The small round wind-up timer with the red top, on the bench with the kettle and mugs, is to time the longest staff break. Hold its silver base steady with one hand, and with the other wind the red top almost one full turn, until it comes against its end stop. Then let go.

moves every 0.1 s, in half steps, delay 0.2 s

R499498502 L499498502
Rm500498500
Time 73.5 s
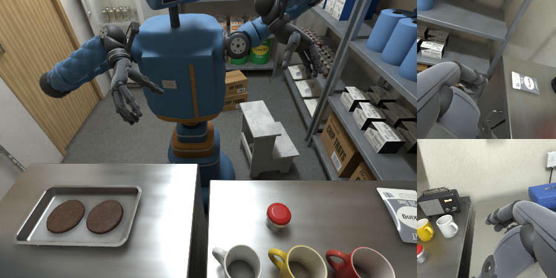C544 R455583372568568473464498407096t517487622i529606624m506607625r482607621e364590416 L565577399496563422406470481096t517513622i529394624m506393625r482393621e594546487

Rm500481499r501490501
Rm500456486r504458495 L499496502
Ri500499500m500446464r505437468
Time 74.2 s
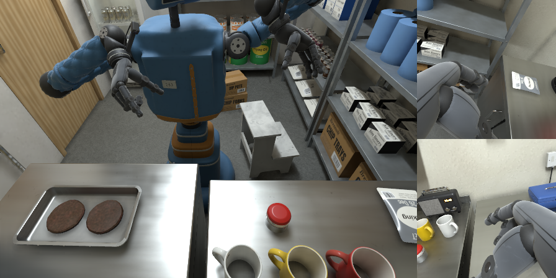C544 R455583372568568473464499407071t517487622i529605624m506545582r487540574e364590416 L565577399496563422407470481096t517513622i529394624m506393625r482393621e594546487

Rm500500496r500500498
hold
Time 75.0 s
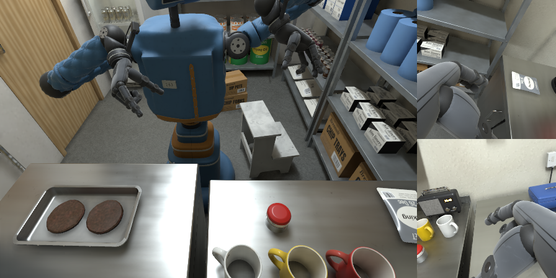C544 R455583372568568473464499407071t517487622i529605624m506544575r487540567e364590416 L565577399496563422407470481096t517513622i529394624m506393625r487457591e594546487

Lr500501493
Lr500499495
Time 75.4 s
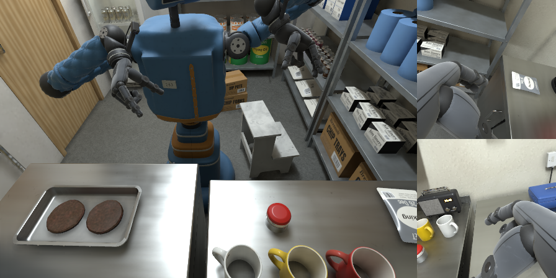C544 R455583372568568473464499407071t517487622i529605624m506544575r487540567e364590416 L565577399496563422407470481096t517513622i529394624m506393625r487461569e594546487

L486504496498502509500
L479508494498502515500e500498492
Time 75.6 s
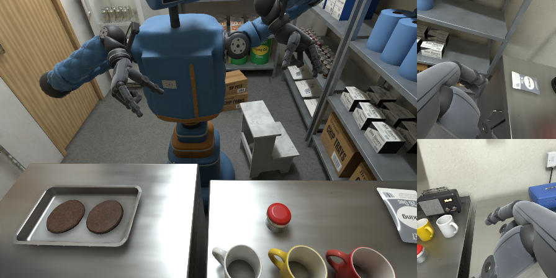C544 R455583372568568473464499407071t517487622i529605624m506544575r487540567e364590416 L565577399495563422407469481096t517513622i529394623m506393625r487460567e594546487

L470514490497500524500e497494490
L461516487497500530500e496494487
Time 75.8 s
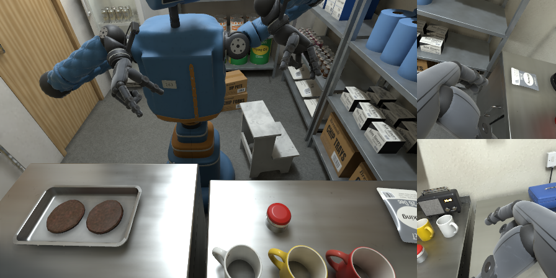C544 R455583372568568473464499407071t517487622i529605624m506544575r487540567e364590416 L563578398493562422408466482096t517513622i529394623m506393625r487460567e594547487

L452518485498500536500e497496484
L443520486498500542500e499498482
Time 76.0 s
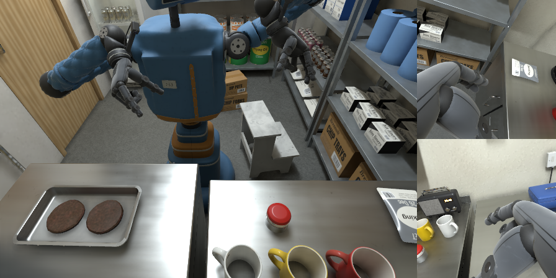C544 R455583372568568473464499407071t517487622i529605624m506544575r487540567e364590416 L558580396484559421413453482096t517513622i529394623m506393625r487460567e594546485

L435520486498496549500e500498479
L427518486500494556500e499498475
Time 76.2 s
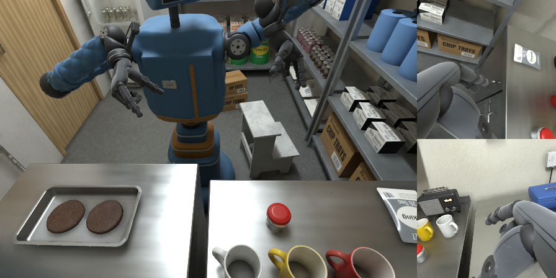C544 R455583372568568473464499407071t517487622i529605624m506544575r487540567e364590416 L553582395478557421420444482096t517513622i529394623m506393625r487460567e594546484

L420514484502490564500e499500475
L416510485504486570500e498502473
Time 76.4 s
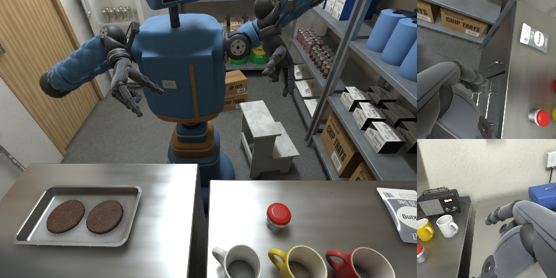C544 R455583372568568473464499407071t517487622i529605624m506544575r487540567e364590416 L543585392467550420437425480096t517513622i529394623m506393625r487460567e594545481

L412504487508482575500e500502471
L412496487513478579500e499502469
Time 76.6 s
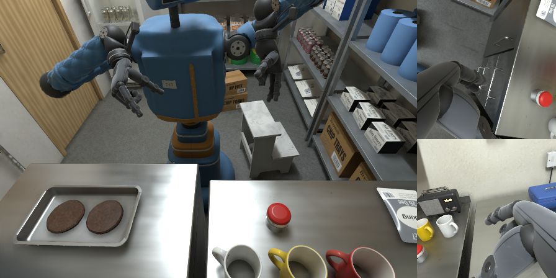C544 R455583372568568473464499407071t517487622i529605624m506544575r487540567e364590416 L536586391461543419454414477096t517513622i529394623m506393625r487460567e593545480

L414486486516476583500e499506469
L418478483521472585500
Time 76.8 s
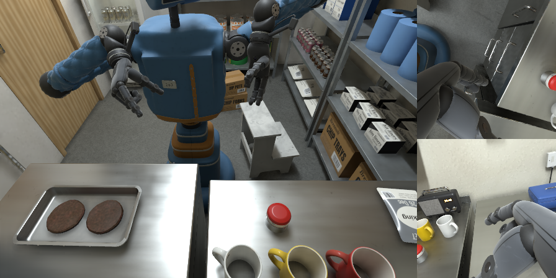C544 R455583372568568473464498407071t517487622i529605624m506544575r487540567e364590416 L524586388456532417491406468096t517513622i529394623m506393625r487460567e593545475

L423470479527468590500
L431462473531464591500
